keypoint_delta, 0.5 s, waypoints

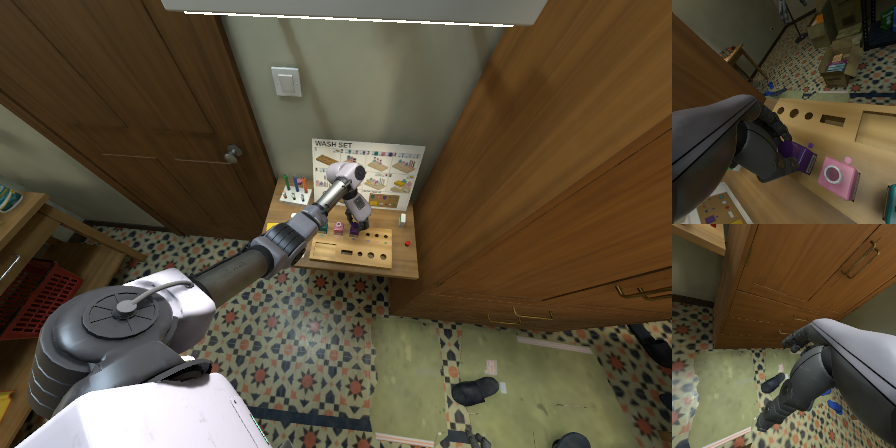R 310 772 -223, 0 100 0, 71 0 70, 96, tips 15 -12 123, 26 105 124, 5 106 125, -16 106 122, -40 102 103. L 75 755 433, 0 100 1, -70 -1 71, 22, tips 16 -26 124, 22 -64 125, 5 -63 125, -12 -43 56, -28 -40 51. Base. Head 45 60. Camera 856, 0 86 50, 100 0 0

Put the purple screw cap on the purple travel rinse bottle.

R500500499t500500500i500500500r500500500 L501501499483501501514501498t500507500i501492500m500490500r500501503l500501502 B500500500
